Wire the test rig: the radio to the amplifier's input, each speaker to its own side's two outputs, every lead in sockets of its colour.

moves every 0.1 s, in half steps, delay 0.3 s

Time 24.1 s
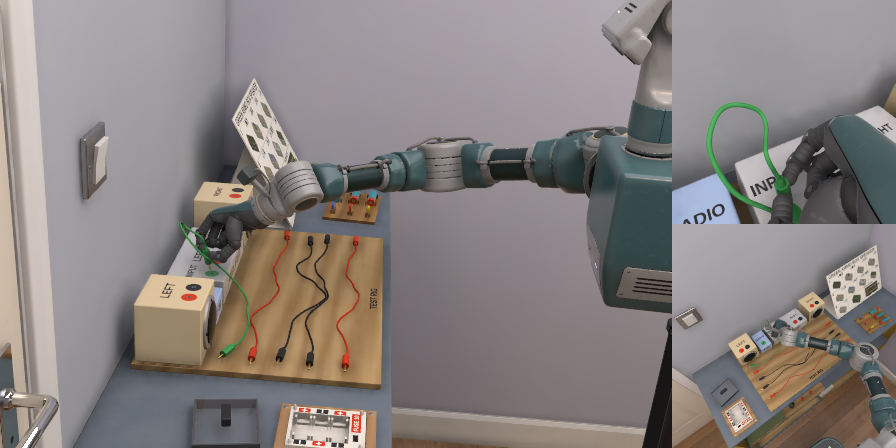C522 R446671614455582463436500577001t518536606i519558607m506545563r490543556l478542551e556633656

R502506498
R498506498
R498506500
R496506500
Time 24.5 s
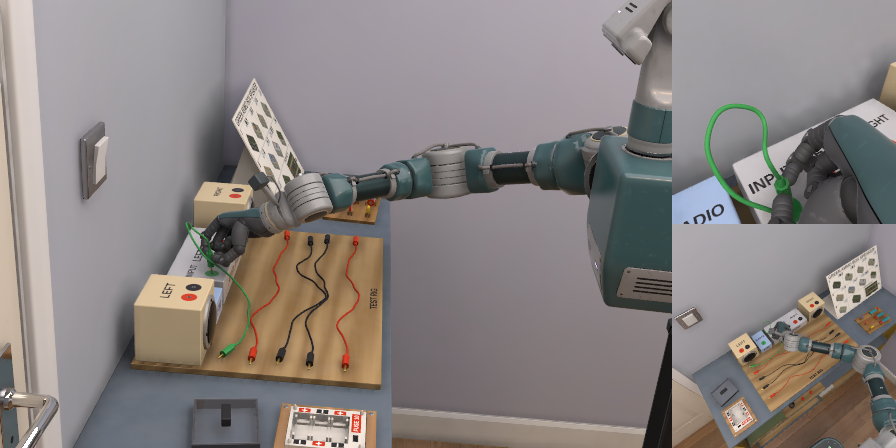C522 R447672615448577462439497579001t518536606i519558607m506545563r490543556l478542551e559637658

R496506500500500502500
R500506500499502506500
R504506500497504510500t500507497i501494497
R508506499493508517500t500509496i501493496
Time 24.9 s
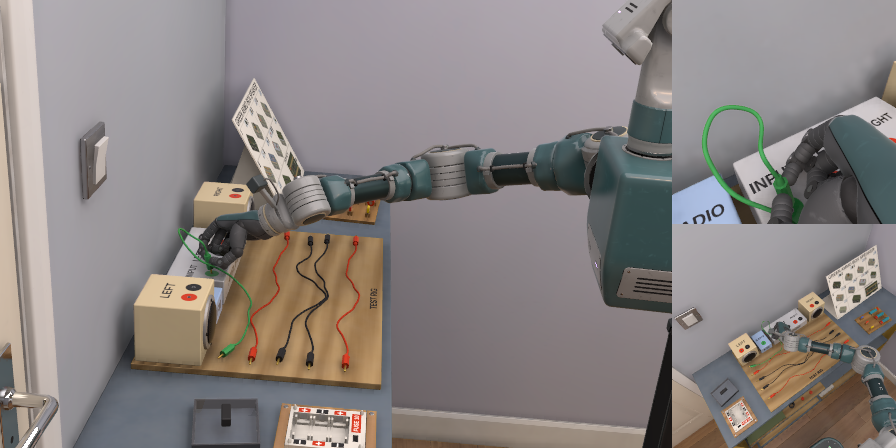C522 R447673615448577462438497579001t518535606i519558607m506545563r490543556l478542551e559637657

R510506499492508521500t500510496i501491496e517522507
R508504499495506514500t500511495i501490495
R504504500499502506500t500512494i502489494
Rt501514493i503487493
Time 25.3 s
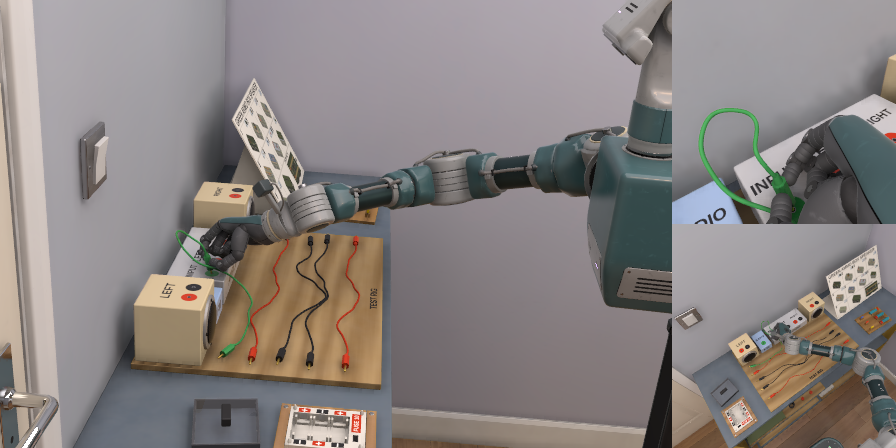C522 R447674615440571462442495581001t519535606i519558607m506545563r490543556l478542551e560640658

Rt501514492
hold
Rt500513493i502489493
R504506500t500511495i502490495
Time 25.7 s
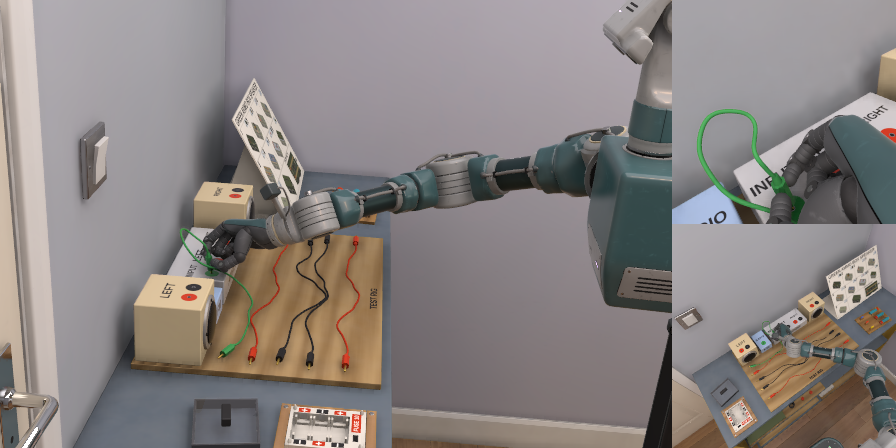C522 R447674615437567462443493582001t519535606i518558608m506545563r490543556l478542551e562642659

R506506499t500510495i502492495
R508508501t500509496i502492496
R508508501i501493496
Rt500508496i501493497
Ri501494497
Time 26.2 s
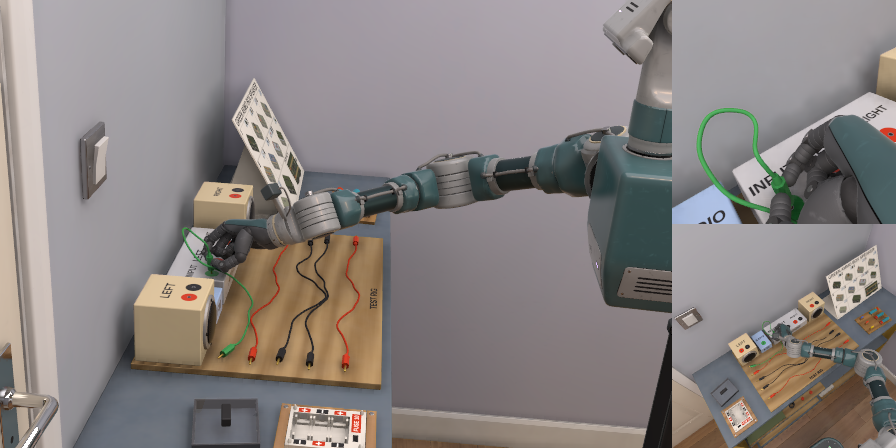C522 R448674615437567462443493582001t519535606i519558607m506545563r490543556l478542551e562642659

Rt500507496i501494497
hold
R502502498t500510495i501491496m500500501r500500501l501499501
R502504498t501517490i503485491
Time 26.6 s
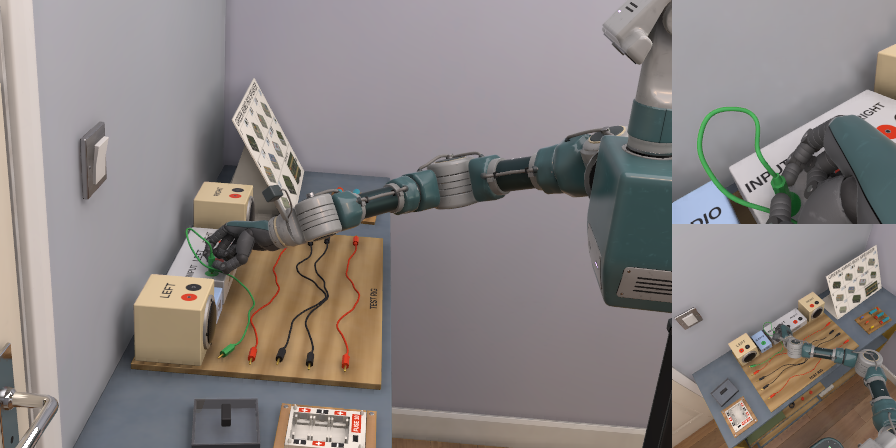C522 R448675615437567462443493582001t519535606i519558607m506545563r490543556l478542551e563642659

R502506498t501518489i503484490r500500501
R502500498t500512493i502490494m500499504r500498502l501499502
R502496498t499502498i500499498m500498507r500498506l501498506
R500492498t499496501i499504500m500499509r500499505l500499504
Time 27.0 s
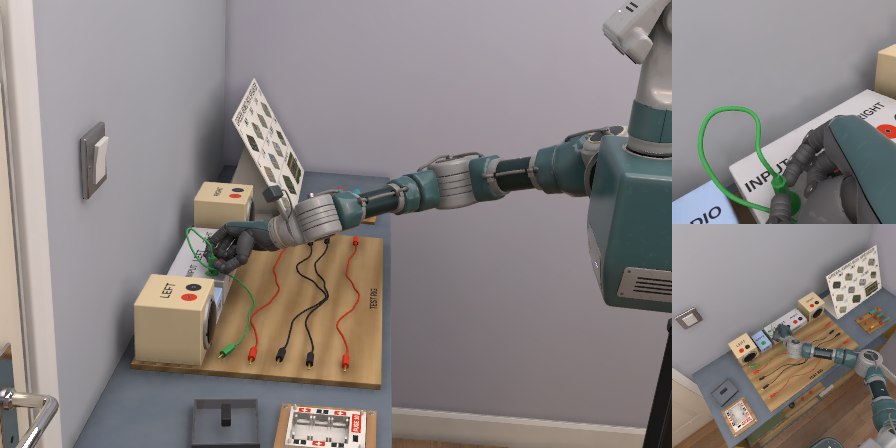C522 R448675615437567462443493582001t519536606i518558608m506545564r490543556l478542551e563642659

R500486498i499504500m500498504r500500503l500499503
R500470496t499495501i500504501m500500502r500500502l500500502
R499462494t499504500i500496501m500501502r500499504l500499503
R500468496
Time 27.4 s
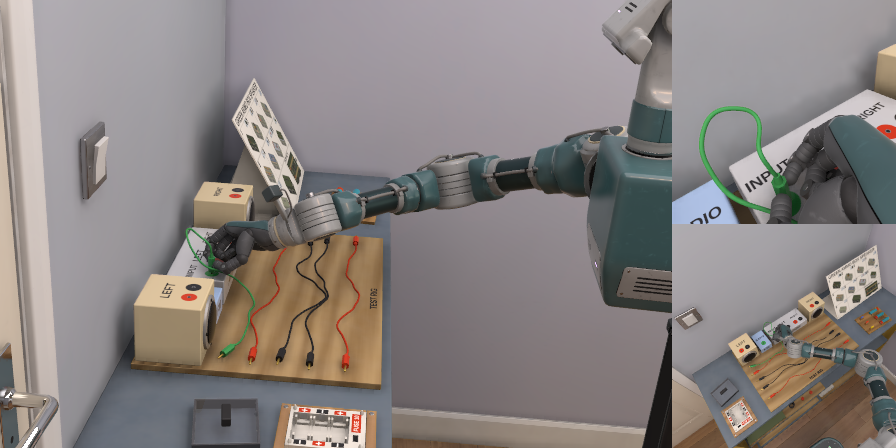C522 R448675615437568462443493582003t518534606i518560607m506543572r490541562l479540556e563642659

R500480496i500495500
Ri501494499
R502498498i501494500
R502502498i501495500
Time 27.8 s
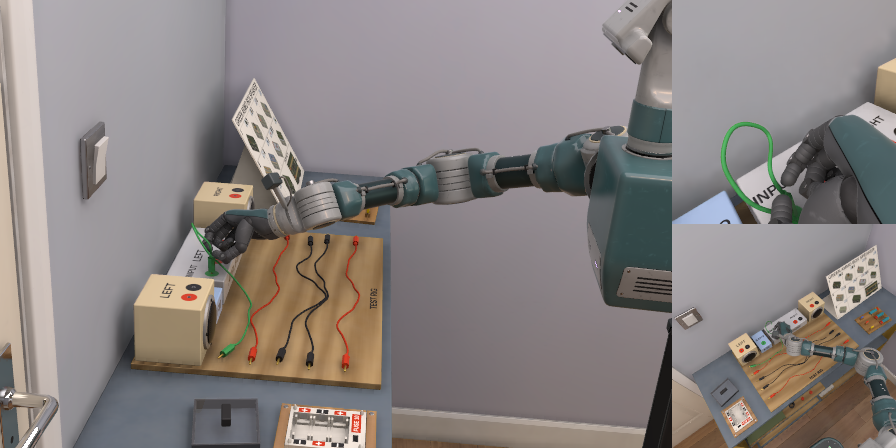C522 R448669615437568462443493582000t517536607i518558609m506543574r490540566l478539559e562640660

R502504498t500502500i500495499
R502506498t500504499i500495498
R504512498
R504518500t500502499i500498499
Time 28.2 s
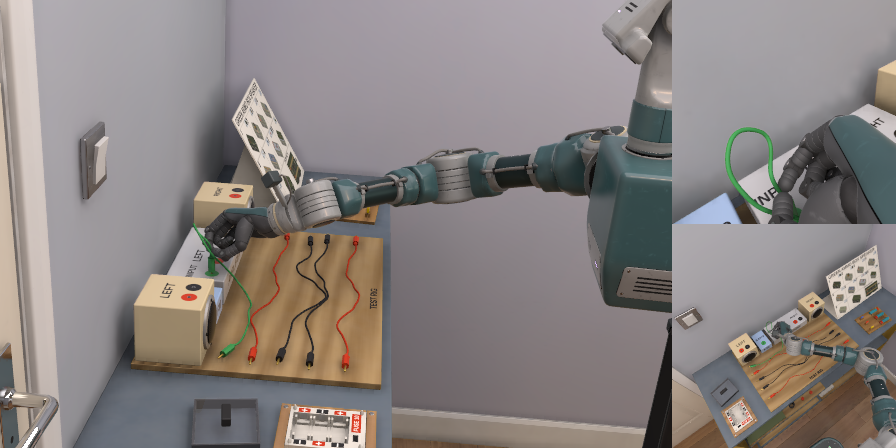C522 R447668615437567462443493582000t517537607i519552608m506543574r490540566l478539559e562640660

R506528499t501510494i502490493m500500498r500501498l501501499
R506534499t503517489i504484488m500500497r500500497l501501497e502508498
R506536497t503521486i505481485m500500497r500500497e502508498
R506542499i504481486m500500497r500500497l501500498
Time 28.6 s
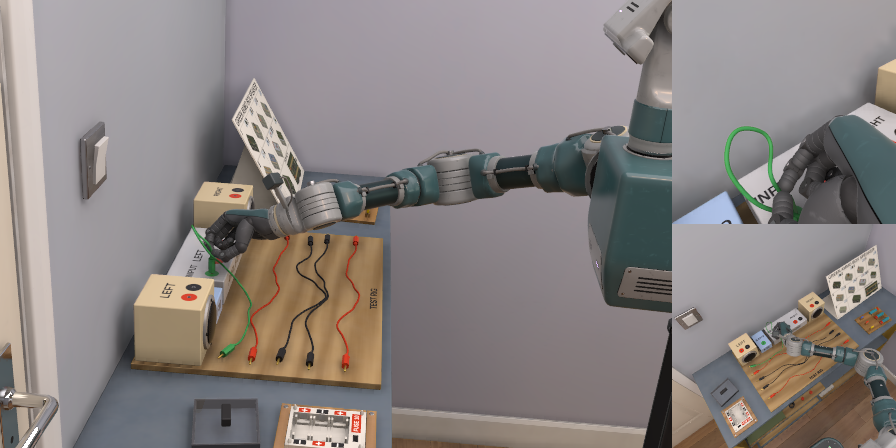C522 R448670615436567462443493582000t518538606i519551608m506543574r490540565l479539559e562641659

R508548499m500500497r500500497l500500498
Rm500500497r500500497l500500498
Rm500500497r500500497l500500498
Rm500500497r500501497l500501498
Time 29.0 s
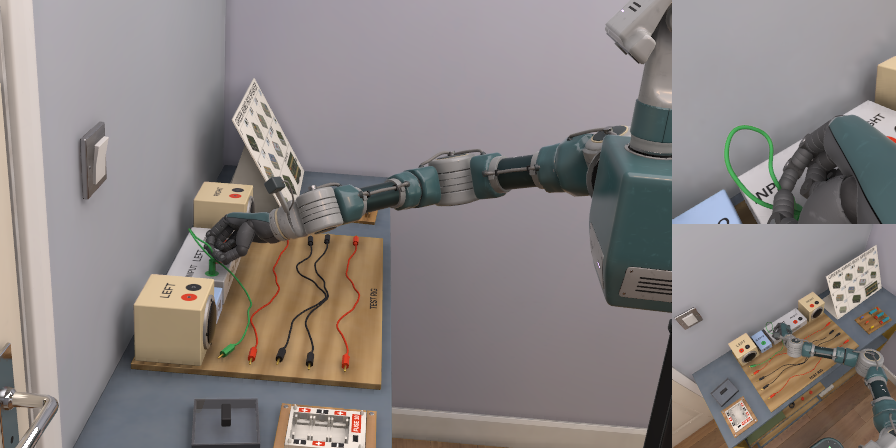C522 R448670615435566462443492582000t518539605i520551607m507544570r490540562l479540556e562641659

Rm500500497l500501498
R506542497m500500497r500501498l500501498
R502524498l500501498
R500506496t503519488i504482487m500501499
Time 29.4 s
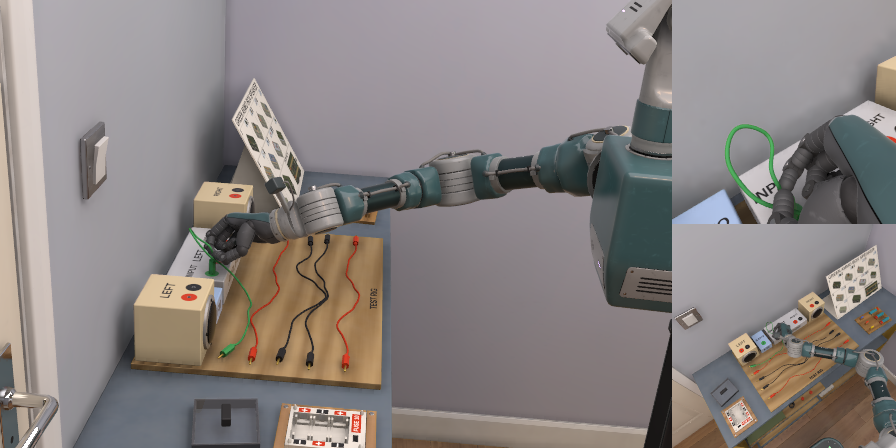C522 R448670615435566462443492582000t518539605i520551607m507544566r490541558l479540553e562641659

R500494496t501511493i502491493m500500502r500500502l500500501
R500488496t500497499i499506499m500500506r500499506l501498506
R502484498t500490500i498515500m500500509r500499505l501498507
R506484499t500487502i498516501m500500507
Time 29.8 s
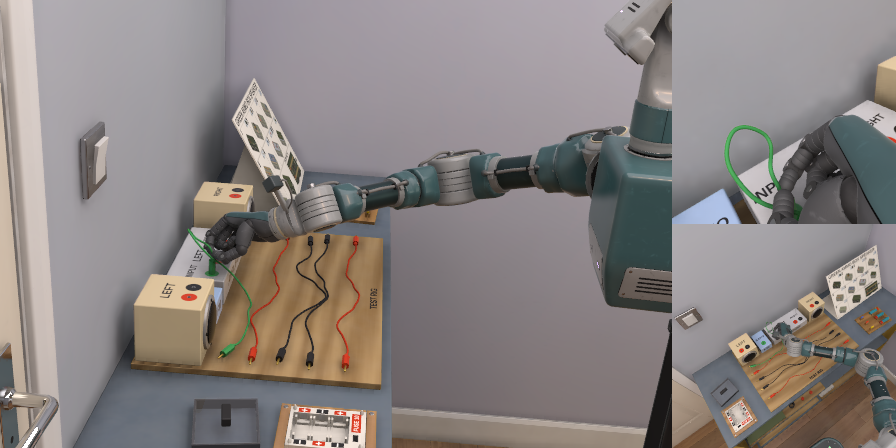C522 R448670615437567462443493582000t518539606i519551607m507544564r491541557l478541551e562641659

R510488501m499500505r500500502l500500503
R514488503t500496501i500503501l500500502
R527478506500500498500m500500501r500500502e512484521
R543466506500498498500i500499500r499500502e521478532
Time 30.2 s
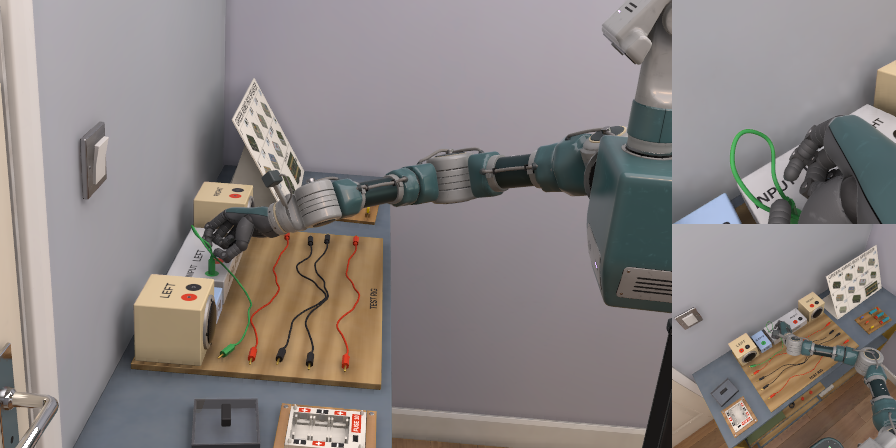C522 R448668615437567462443493582011t518529606i517566607m507544573r491540562l479539558e562640660

R559452507500496496500e532474541
R572446502497494494500e536474543
R577442487497494494500r500500501e534472539
R578450469499492492500t499496500i499504500
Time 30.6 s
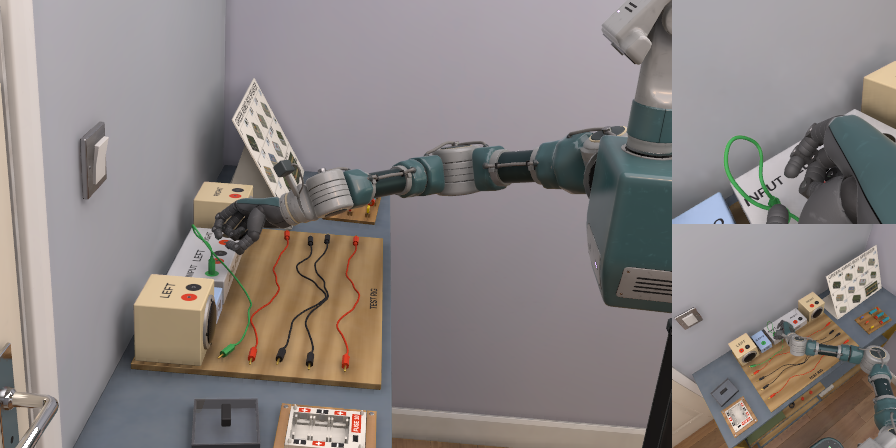C522 R454663617438568461443494582014t518527607i518567608m506544574r490540565l479539560e565637664

R571460443499492492500t499491501i499509500
R559472424499492492500t497487505i498514505
R546486408497492492500t497485512i498516514e470500477
R533500401497492492500t498486515i499512516e459504464
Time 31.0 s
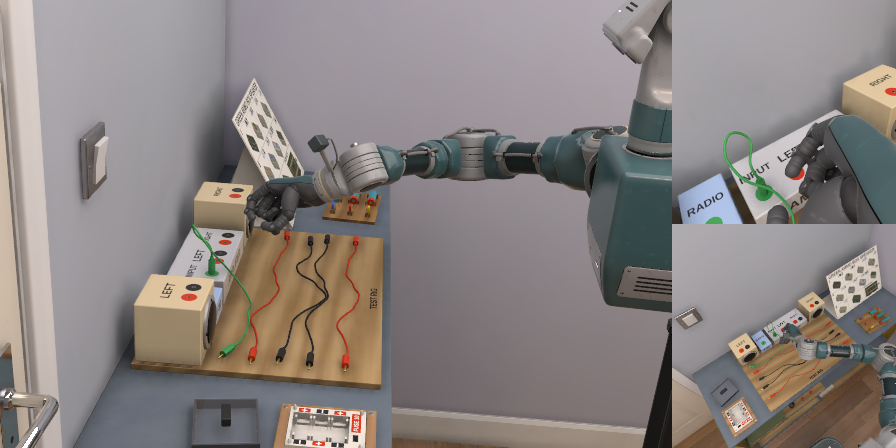C522 R470652614443570458439497579017t517525607i517569608m506544574r490540566l479539560e571632672

R523512396497492494500t501490512e454510454
R513522396499492494500t501496505i500503504e451516444
R503536401499492494500t502499501i500502501e454522440
R496548408499492492500t499499500e460528439
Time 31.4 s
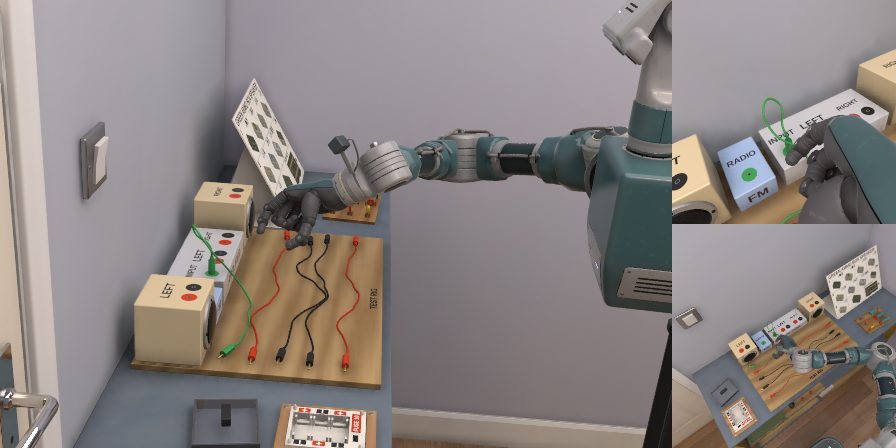C522 R479650595449572454435502576045t515506621i515588623m506544574r490540566l479539560e566632668

R489560423497492492500e471530446
R485568439497492494500e482530455
R484568459497494494500
R486558473500494496500
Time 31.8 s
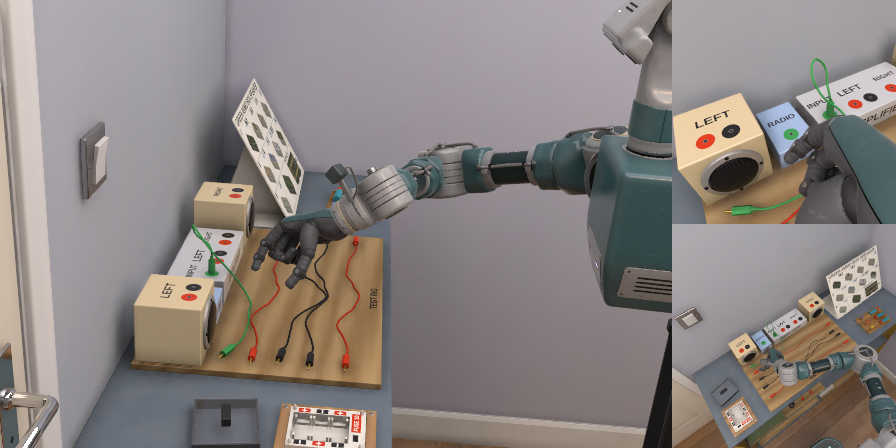C522 R479658575455574451431506572049t515504624i515590625m506544574r490540566l479539560e556636655

R491542485500496496500
R495524492
R500510496
hold
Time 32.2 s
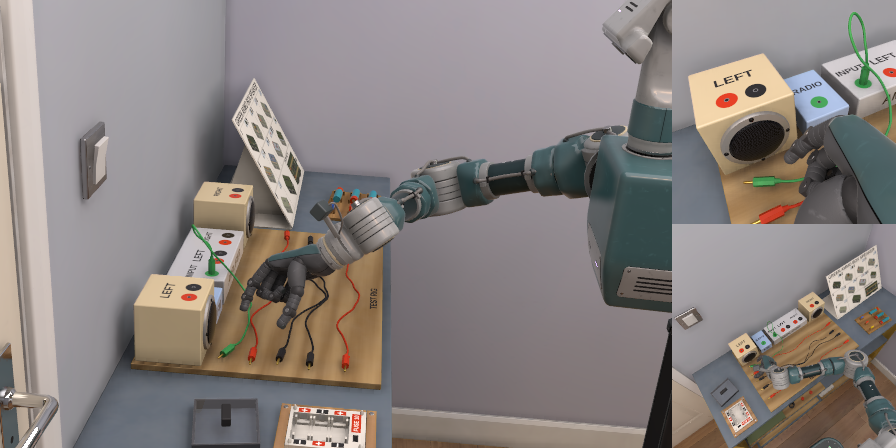C522 R476672568460576448428509569049t515503624i515590625m506544574r490540566l479539560e554642648

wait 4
R500498498
hold
hold
R502498498
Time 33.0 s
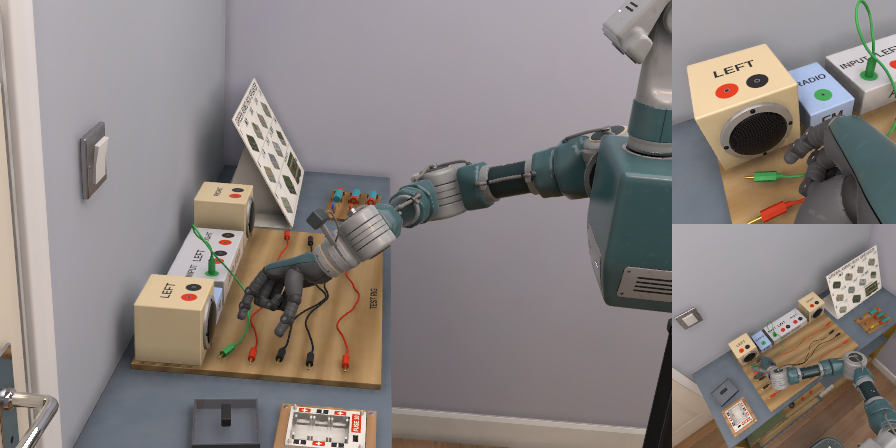C522 R475674567461576447428510568049t515503624i515590625m506544574r490540566l479539560e554643647

hold
R500502498
R494512499
R486526499500498500500
R478540498e499510492
R478548500e499512490
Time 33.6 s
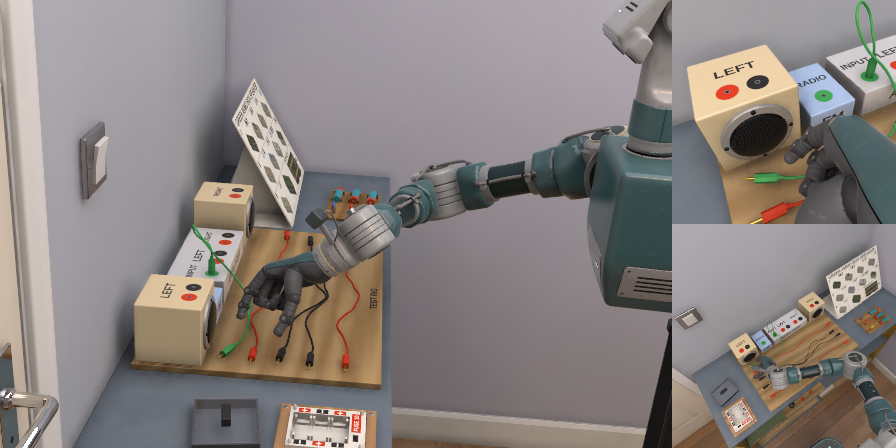C522 R475674567461575448428510569049t515503624i515590625m506544574r490540566l479539560e554643647

R486542499
R496532498
R502520498
R504512498
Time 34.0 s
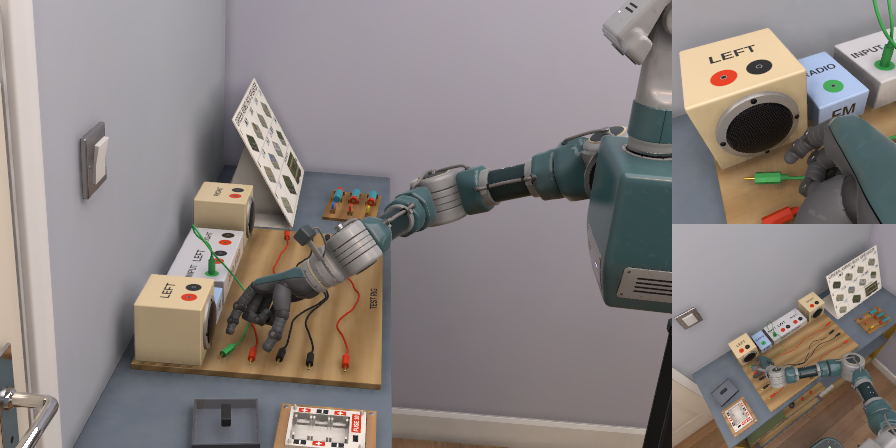C522 R470682567461576447427510568049t515503624i515590625m506544574r490540566l479539560e554645645

R510506497
R520504496
R530502497
R534498497t500502498i499495496
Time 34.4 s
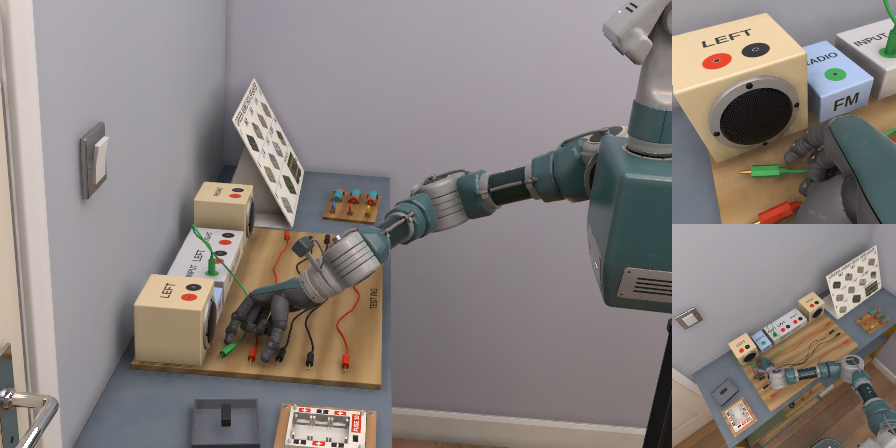C522 R470686567461575447427510568049t515503624i515591625m506544574r490540566l479539560e555648644

R526490498t501507493i499490488
R512480497t501512484i500487483
R496476496504502498500t501510485i501490487e488482495
R488480495508504497500t501510490i502490494e479478486
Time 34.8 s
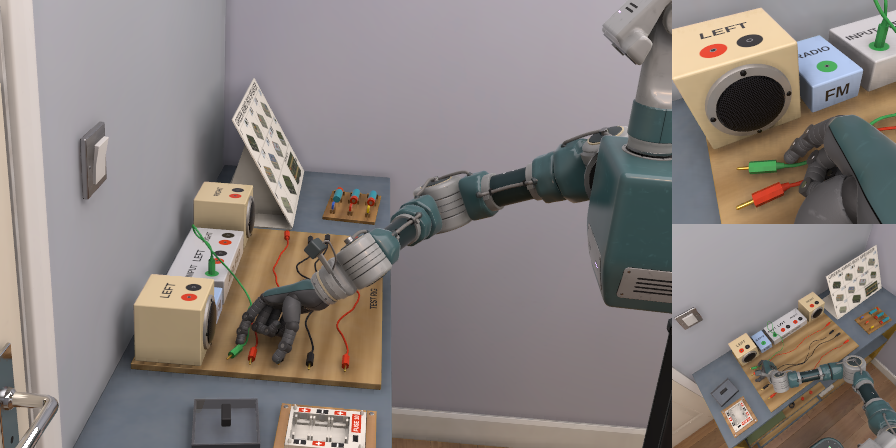C522 R475686567461575447427510568046t515505623i515588623m506544574r490540566l479539560e556649646

R481484494512504497500t501510496i502490499
R480490496514506495500i501495500
R478492496514506495500t500502500i500495500
R478492496514506495500
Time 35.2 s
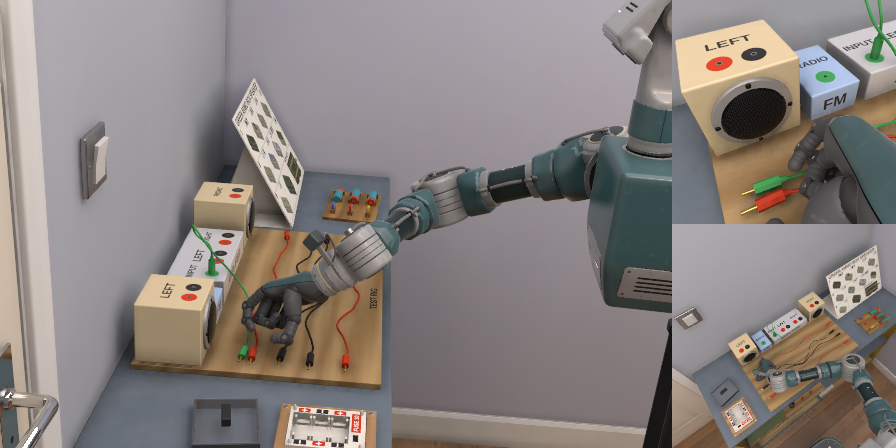C522 R474682567461578450429509569025t517518607i517573608m506544574r490540566l479539560e554646645

R479492494514506495500t500499500
R481490494514506495500t500503500
R486492495510506497500t500504500
R490494497508504497500t500501499i500498499
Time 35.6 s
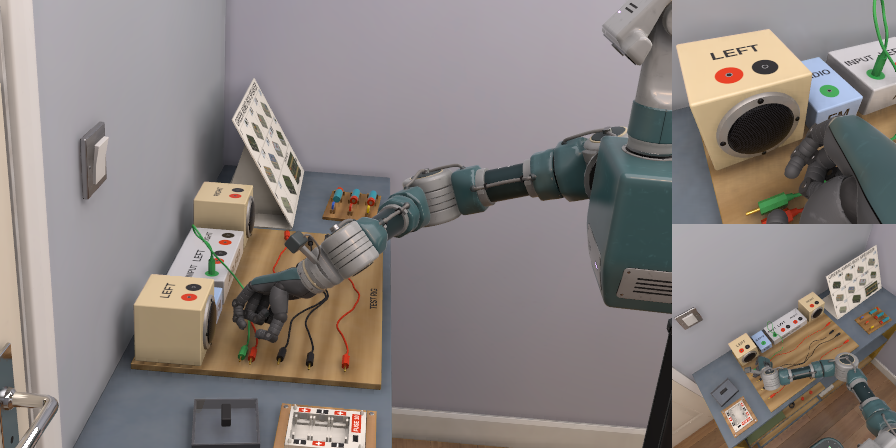C522 R470681567463583459432505573017t517523607i517567608m506544574r490540566l479539560e550643639

Ri500500499
Rt500501500i500501500
hold
R502500498
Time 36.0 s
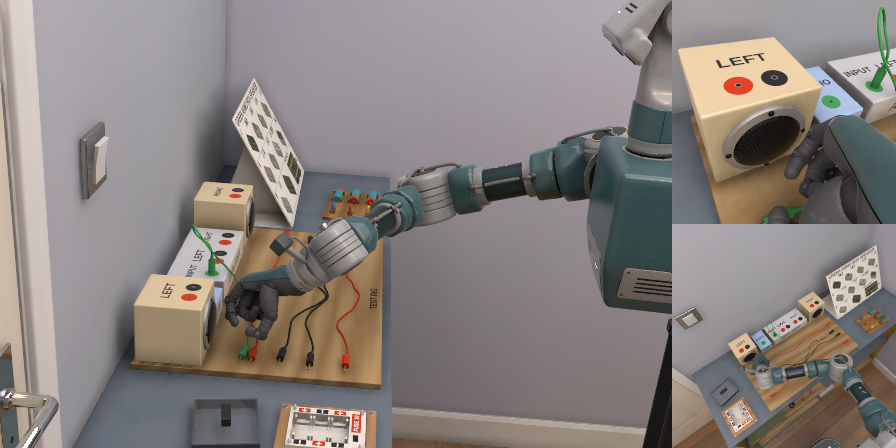C522 R467680566464587466434502575014t517526606i517566608m506544574r490540566l479539560e547641634

hold
hold
R502500498
hold
R502500498
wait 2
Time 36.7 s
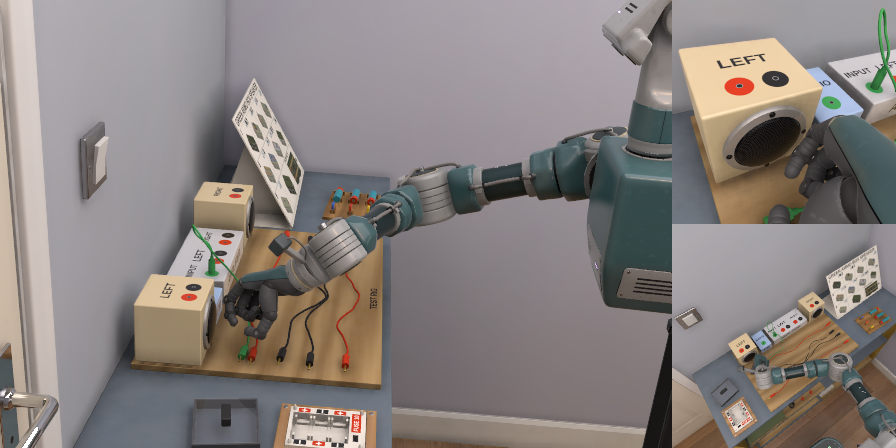C522 R467680566464587466434502575013t517527607i517567608m506544574r490540566l479539560e546641634

R502490504502498500500
R503480514506496497500
R505464534514492495500
R509454551521488492500e499456536
R512448569525484490500e504446550
R516450585529482485500e513446559
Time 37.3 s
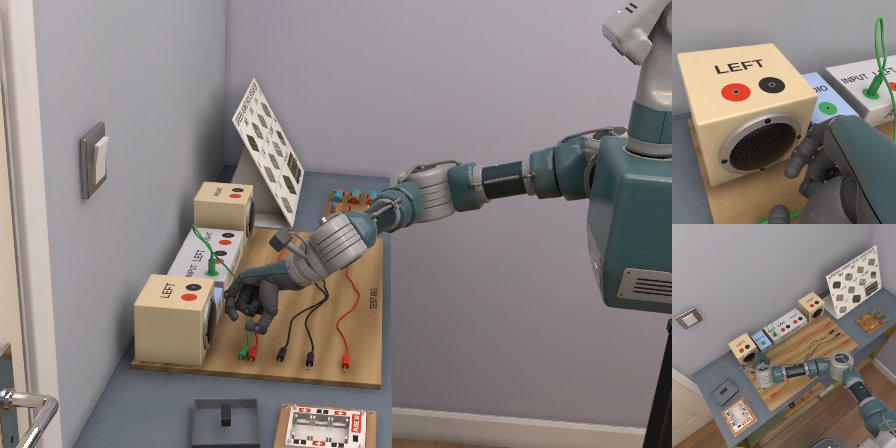C522 R467677570466589469432500573013t517527607i517567608m506544574r490540566l479539560e546638636

R516458595529482485500e522454562
R515466599529480485500e528458564
R517476603529480485500e532464561
R517480603531480487500e535468559
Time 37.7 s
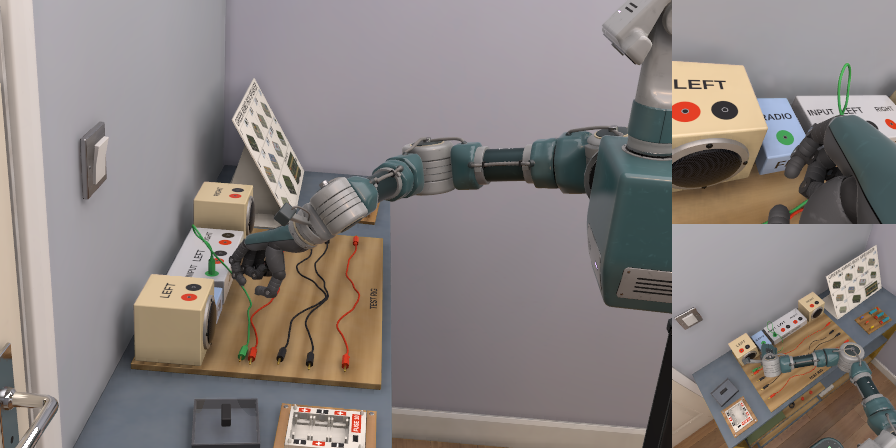C522 R469668584476595481424493565013t517527607i517567608m506544574r490540566l479539560e548630645

R517484603531482487500e537474553
R515486603529482487500e541474553
R517490603529480485500e543474550
R517492605531480485500e542476546
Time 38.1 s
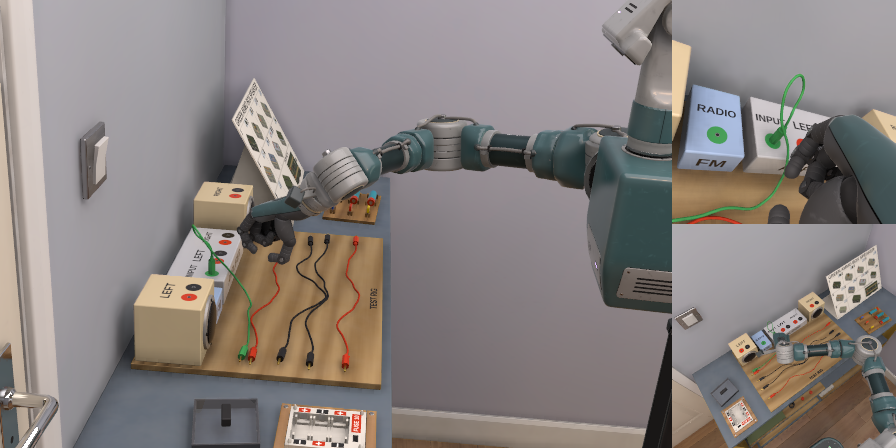C522 R473663606486599499415488551013t517527607i517567608m506544574r490540566l479539560e554622658

R517494605531482487500
R515498603529482487500
R515502603529480485500
R515506605529480487500
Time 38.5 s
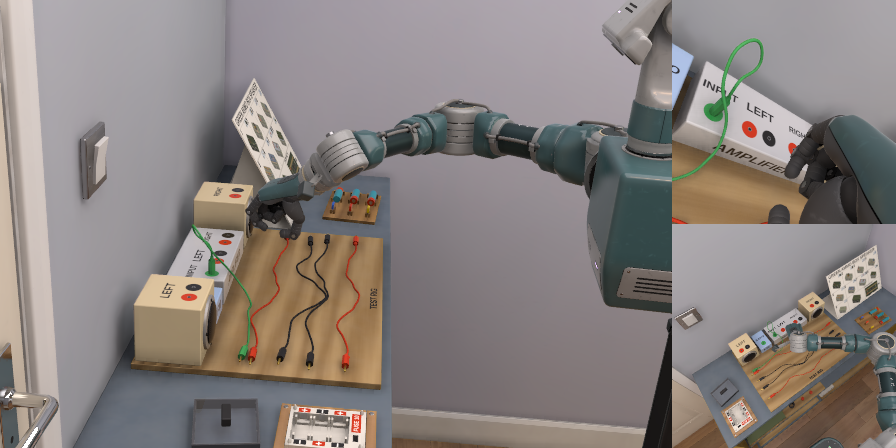C522 R476662629494598518408487536013t517527607i517567608m506544574r490540566l479539560e563617668

R515508605529480487500e543492530
R515512603531482487500e541492527
R513516601531482487500e534494521
R513526599529480487500e536502521
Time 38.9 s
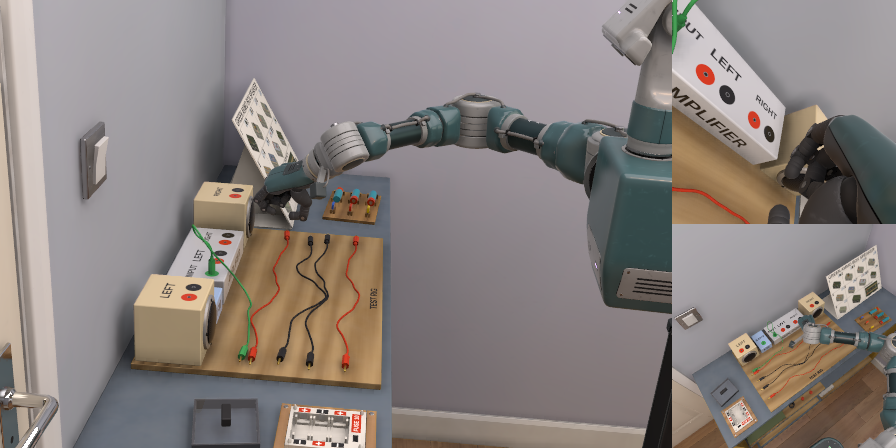C522 R479662652498593537403490520013t517527607i517567608m506544574r490540566l479539560e572615676

R509532596529480487500e532506517
R506540588529480487500e519508510
R502544570527482488500
R499544554523484490500
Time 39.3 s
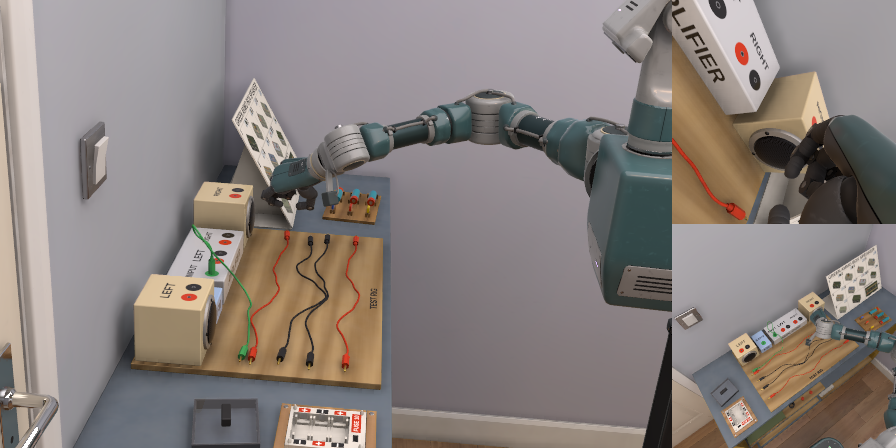C522 R481667677500581558400497503013t517527607i517567608m506544574r490540566l479539560e581614681

R499534532515490493500
R499524516510494497500
R500510504506496499500
hold
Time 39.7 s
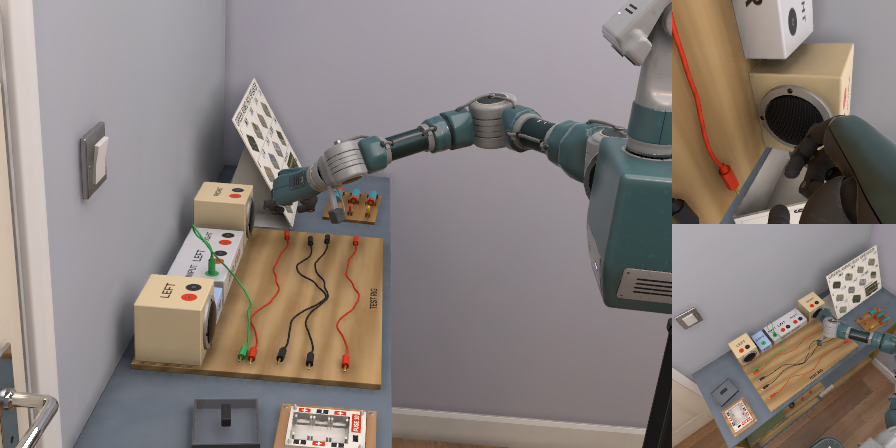C522 R481675689499572570400505493013t517527607i517567608m506544574r490540566l479539560e583616682

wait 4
R502496500
hold
hold
hold
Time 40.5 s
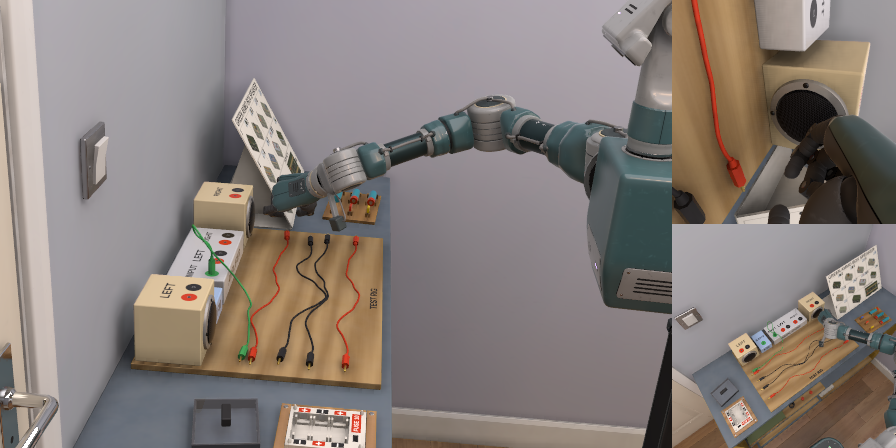C522 R481677690498569572401506491013t517527607i517567608m506544574r490540566l479539560e582617682

R500508496
R498522496
R496540496
R496548496
R497542494500498500500
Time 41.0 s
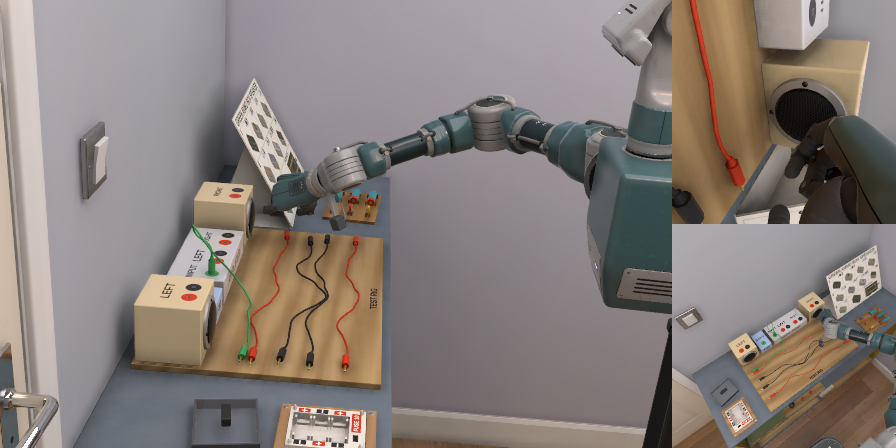C522 R480678691498569572401506491013t517527607i517567608m506544574r490540566l479539560e582617682

R500530496
R502520498
R500512498t500503500i500497500
R492506497499500508500t500502499i500498499
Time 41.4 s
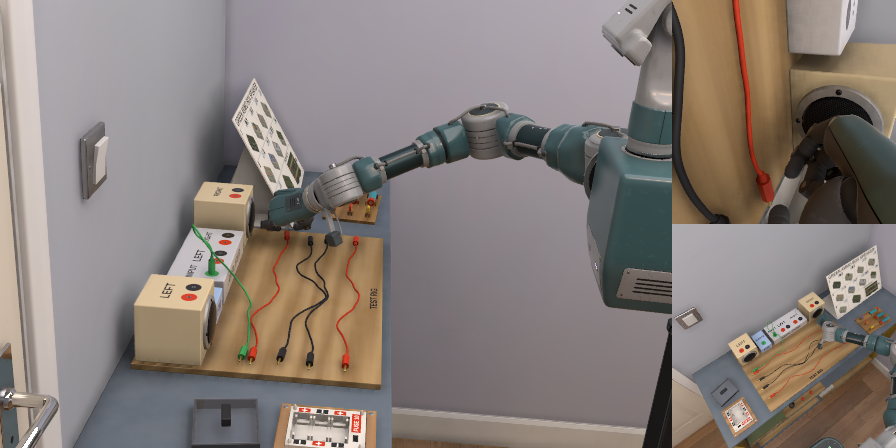C522 R479686690498569572401506491013t517527607i517567608m506544574r490540566l479539560e580621680

R488504495499500514500t501504498i501496498m500500498r500501498l500500498
R494504497499500512500t501503500i501496500m499500500r500501500l500499500
R502502498i500496501m500500501r500500501
Rt500500501i500496501m500500501l500500501
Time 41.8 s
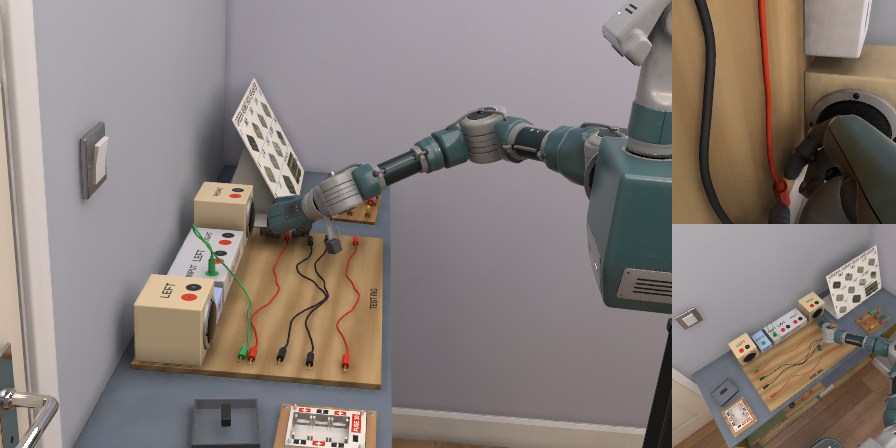C522 R478690690496570572401504491011t517529606i517565608m506544574r490540566l479539560e579623679

Rt500497500i500495500
hold
Ri501495500
Ri501494499
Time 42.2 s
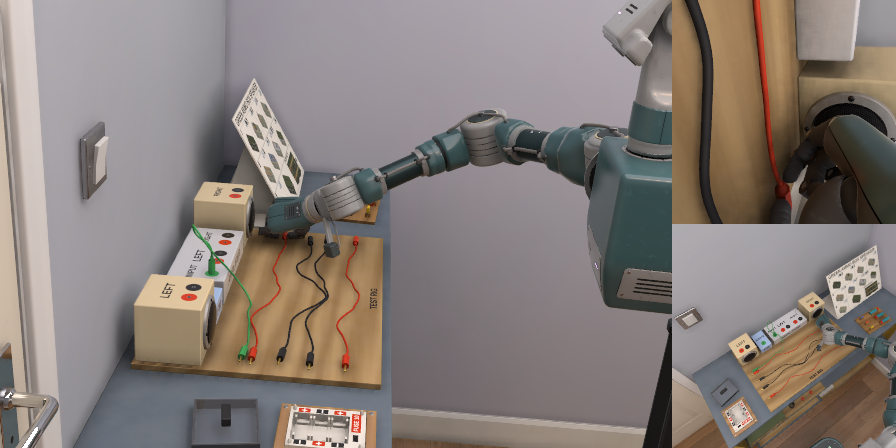C522 R477690690492570571400498491007t517531606i518562608m506543574r490540566l478539560e580624680

Ri501494499
Ri501494499
Ri500495499
Ri500495499
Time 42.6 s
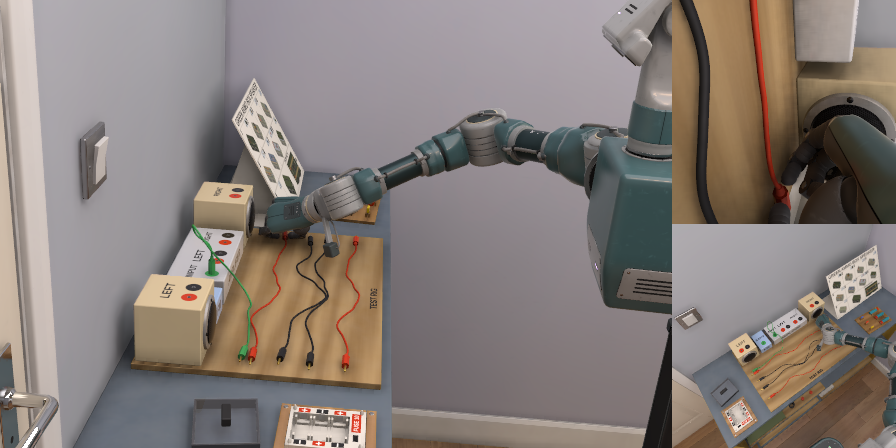C522 R477690690492570571400498491008t517528606i518559609m506543574r490540566l478539560e580624679

Ri500497499
R506502499t501503499i501497498m500500499r500500499l501500499
Rt501506498i501495497m500500497r500500497l501500497
R506502499t501507498i502493497m500500497
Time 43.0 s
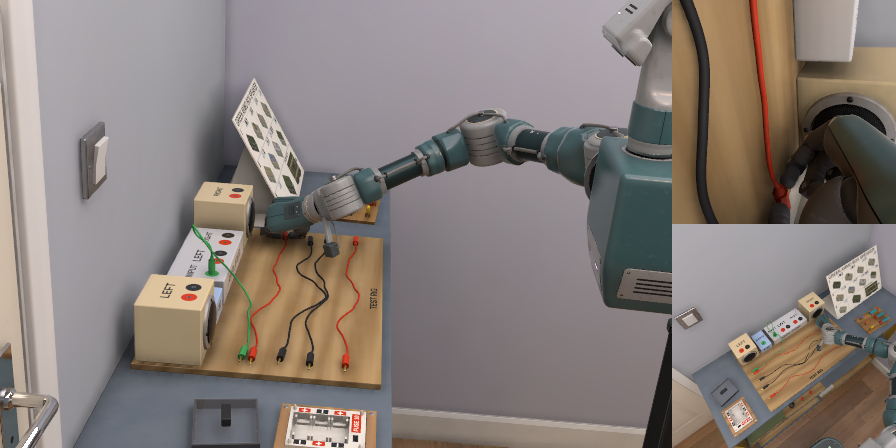C522 R477690690492570571400498491007t517528606i519556608m506543574r490540566l478539560e580624679

Ri501494497m500500497r500500497l501500497
Rt500505498i501492497m500500497r500500497l501500497
Rm500500497r500500497
R504502500t500506496i502490494m500500497r500500497l500500498
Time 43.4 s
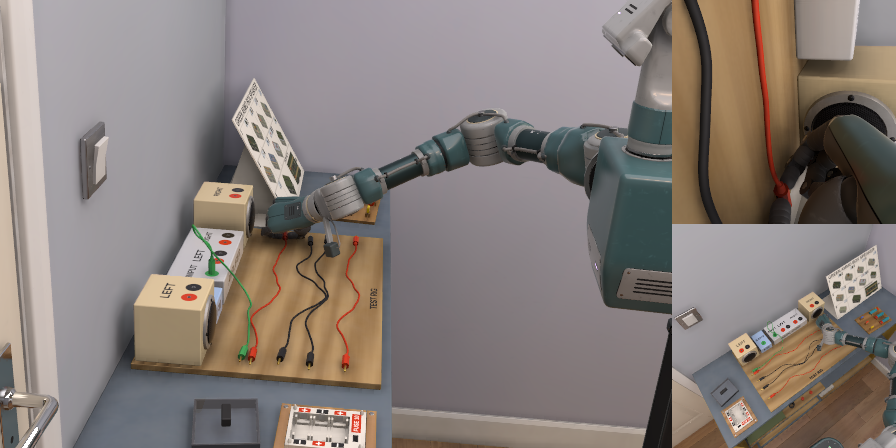C522 R477690690492570571400498491002t518532606i519555607m506543572r490540564l479539557e580624680

R504498500t500507495i502488493m500500497r500500497l500500498
R504492500500502500500m500500497l500501498
R510482499496504502500t501509495i500486492m500500497r500501498l500501498
R514466505491508507500t501508495r500501498e515482511
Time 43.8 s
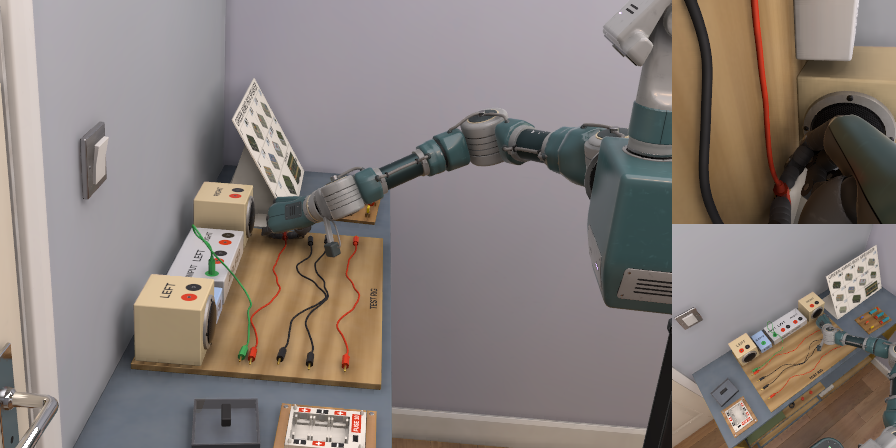C522 R478690690492570571400498491001t518533606i520555608m506543568r490540561l479539554e580624680

R521454510485512511500t501505497i500489494m500501498l500501499
R527452514479516514500t501503498i501491496r500501499l500501499
R532452517475520516500t500504497i502490494m500501499
R532450519472522519500t499506496i502489493r499501499l500501499
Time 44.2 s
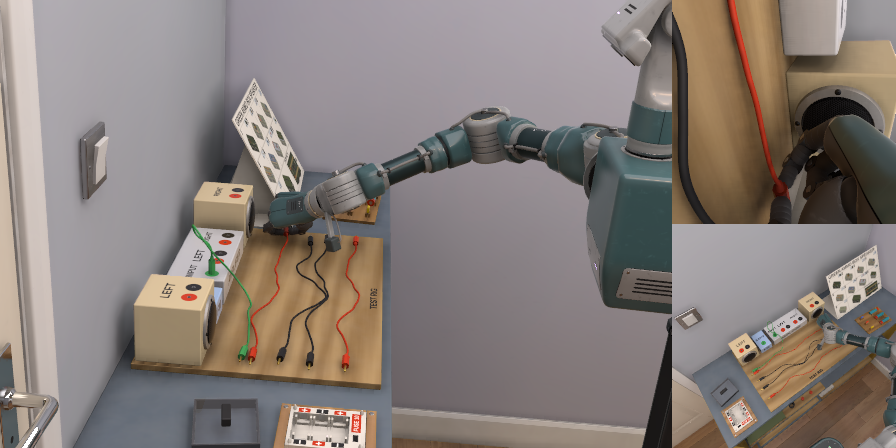C522 R479685691493573568400495495001t518533607i519555609m506544564r490541557l479540552e584621682

R532450517472524521500t500507495i502488492r499501499
R529448515472524521500t500508495i500487492
R521448508474522518500t501506496i500489493r500502499
R512446501474522518500t500504497i502492495
